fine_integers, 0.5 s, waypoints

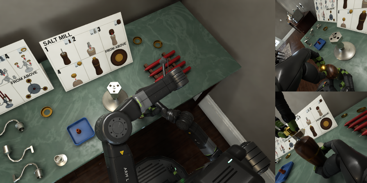R 437 -55 61, 32 88 -34, 94 -34 0, 38, tips 16 20 124, 25 72 125, 7 74 125, -10 43 56, -22 42 51. L 435 -55 194, 0 0 -100, -29 -96 0, 19, tips 15 -30 124, 24 -64 126, 7 -64 125, -10 -42 56, -22 -41 51. Base. Camera 170 187 1055, 33 -25 -91, -50 -86 6
43663,-5503,6127,-17532,-12262,-12328,3775,1631,2004,12433,2455,7194,12514,682,7363,12538,-1030,4305,5606,-2217,4210,5102,43522,-5521,19363,-31020,4666,-28,1867,1495,-3041,12435,2359,-6441,12587,657,-6375,12491,-1027,-4196,5638,-2170,-4148,5120,0,0,0

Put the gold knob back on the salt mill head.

43634,-5516,6160,-17616,-12315,-12173,2319,2032,5605,11223,2237,5358,12034,590,5856,12007,-1060,4249,5560,-2181,4211,5107,43467,-5554,18121,-31028,4673,-67,361,1668,-4360,12015,2229,-5614,12366,636,-5892,12308,-1049,-4216,5627,-2088,-4051,5160,0,-25,-3
